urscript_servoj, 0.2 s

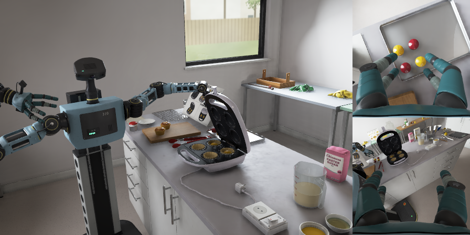R joints 23 73 43 119 -47 90 -84, 317 -268 406, 45 79 -41, 80 -57 -22, 112, tips 19 -66 131, 19 66 131, -19 66 131, -19 -66 131. L joints 72 126 -75 81 -86 65 -74, 194 789 134, 26 38 -89, 85 -53 2, 53, tips 19 35 131, 19 -35 131, -19 -35 131, -19 35 131. Torso joints 674. Base. Camera 1547 -449 700, -79 53 -30, 56 82 -5
servoj([0.4058, 1.2809, 0.7450, 2.0683, -0.8188, 1.5704, -1.4626]) # right
rq_move(0) # right
set_thumb([0.019, -0.066, 0.131]) # right
set_index([0.019, 0.066, 0.131]) # right
set_middle([-0.019, 0.066, 0.131]) # right
set_ring([-0.019, -0.066, 0.131]) # right
servoj([1.2545, 2.2072, -1.3061, 1.4095, -1.4946, 1.1379, -1.2976]) # left
rq_move(133) # left
set_thumb([0.019, 0.035, 0.131]) # left
set_index([0.019, -0.035, 0.131]) # left
set_middle([-0.019, -0.035, 0.131]) # left
set_ring([-0.019, 0.035, 0.131]) # left
set_torso([0.674])
set_base([0.000, 0.000, 0.0000])

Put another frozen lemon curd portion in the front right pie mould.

servoj([1.3335, 2.1212, -1.4485, 1.1892, -1.4468, 0.9940, -1.5166]) # left
set_middle([-0.019, -0.036, 0.131]) # left
set_ring([-0.019, 0.036, 0.131]) # left
set_base([0.000, 0.000, -0.0003])
